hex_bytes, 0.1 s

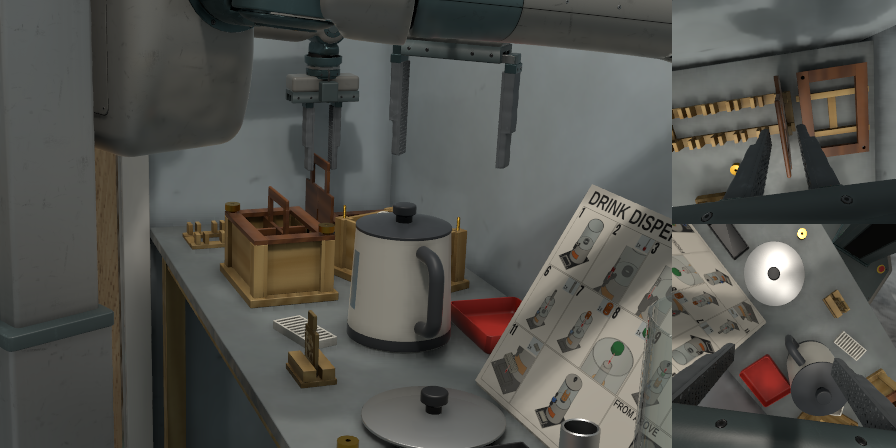R 153 288 1379, 0 100 0, -90 0 44, 128. L -15 456 2042, 0 100 0, 95 0 33, 34. Base. Camera 597, 1 27 96, 100 -3 0

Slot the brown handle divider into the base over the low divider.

800800800800800800000800800800800800800F34800800800
